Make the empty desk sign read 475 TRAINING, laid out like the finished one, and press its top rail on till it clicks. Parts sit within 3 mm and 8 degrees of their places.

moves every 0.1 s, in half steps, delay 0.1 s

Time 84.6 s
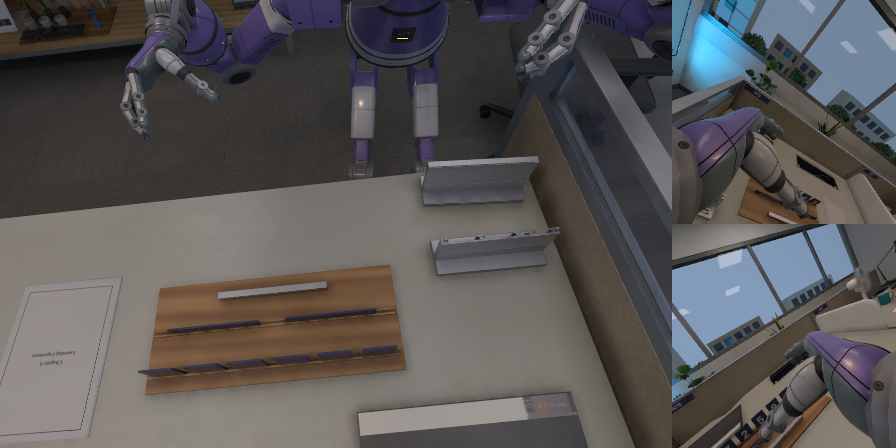C562 R430607360558536427428481434096t515488623i521606624m504606625r487607622e424659452 L539569347415534460456493589096t515512623i521394624m504394625r487393622e626598382

hold
R500494500 L500494500e491506492
R500478500e497478506 L500478503e472508480
R499462501e495458509 L500462503e461500475
R499454501e493450510 L499452501e458490478
R500454500e496452507 L499454499e460486482
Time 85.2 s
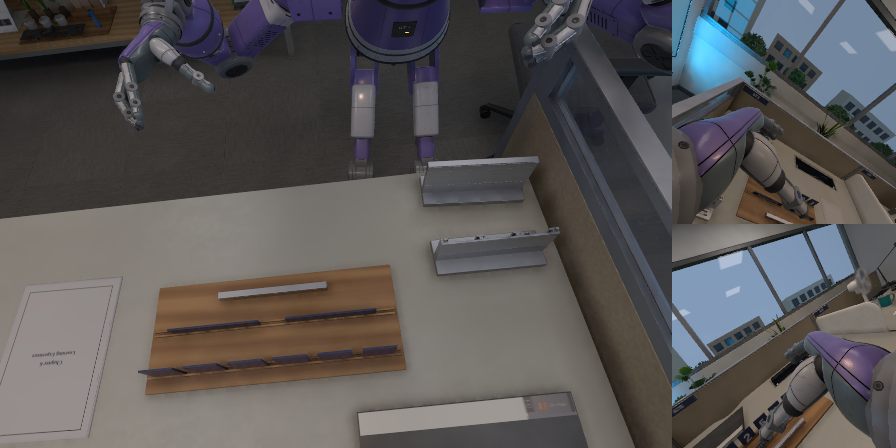C562 R430601360558536427428481434096t515488623i521606624m504606625r487607622e423654453 L539563347415534461456493590096t515512623i521394624m504394625r487393622e621599378

R501458499e496456504 L500460497e461490483
R501476499e497472506 L500476497e461504483
L500494497e470514486
hold
R500498500
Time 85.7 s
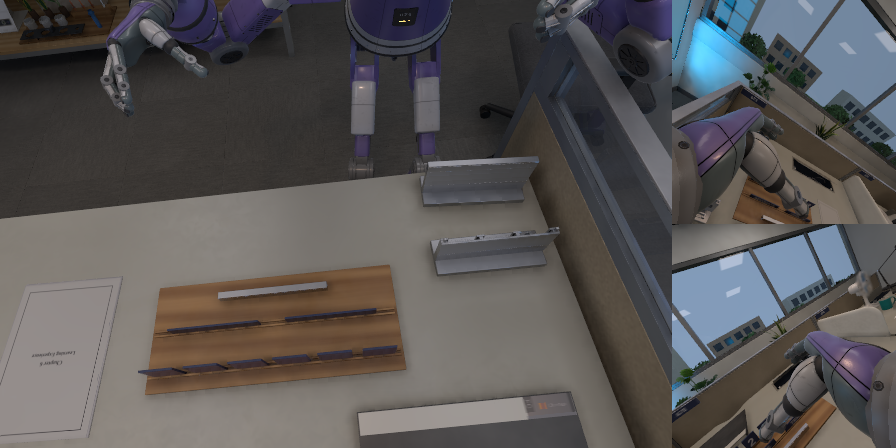C562 R430595360558537427428481434096t515488623i521606624m504606625r487607622e422645454 L539557347415534461456493590096t515512623i521394624m504394625r487393622e612598374

hold
hold
B500499501
B500495504
B501489508
B501482513
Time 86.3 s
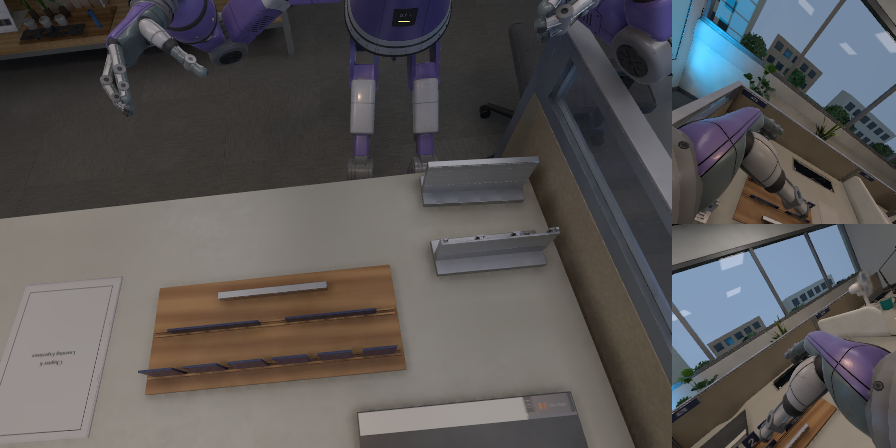C562 R431595359558536427428481433096t515488623i521606624m504606625r487607622e421645453 L539556347415534460456493589096t515512623i521394624m504394625r487393622e611598374

B501477518
B502472522
B502468524
B502465526
B502463528
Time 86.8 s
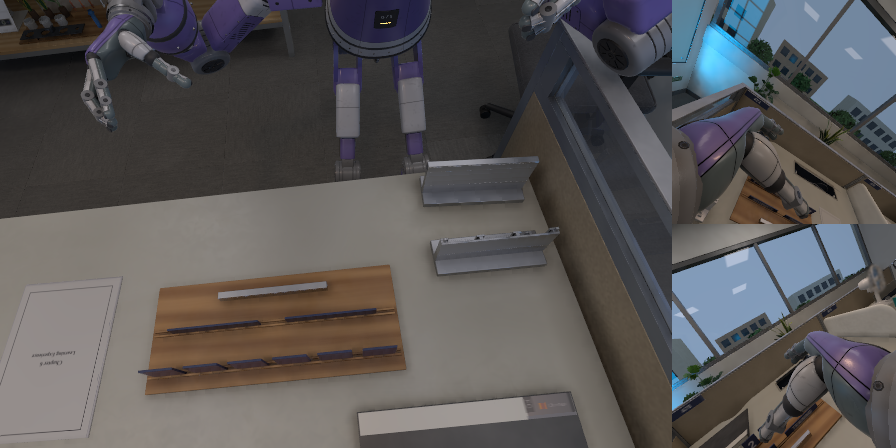C562 R425595352562536431432481429096t515488623i521606624m504606625r487607622e410645446 L534556347418534455450493586096t515512623i521394624m504394625r487393622e605598379

B503463529
B503465527
B503467526
B502469524
B501472521
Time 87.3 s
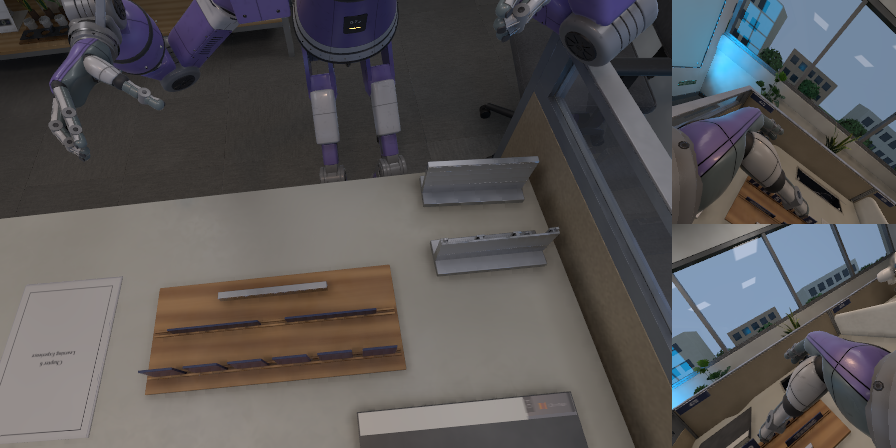C562 R418595341569536438440481422096t515488623i521606624m504606625r487607622e394645432 L527556346423534447441493581096t515512623i521394624m504394625r487393622e594598385

B501477517
B501484513
B501491508
hold
hold
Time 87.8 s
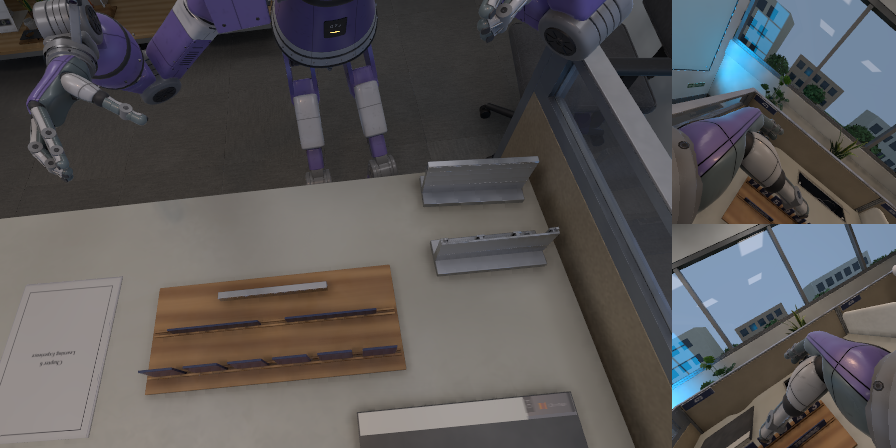C562 R415595334573536442445481419096t515488623i521606624m504606625r487607622e385645424 L523556346426534442437493577096t515512623i521394624m504394625r487393622e588598389

hold
hold
Ri501500500r500489501
Ri502500500m501500500r500458494
Ri502500500m502500500r502437467
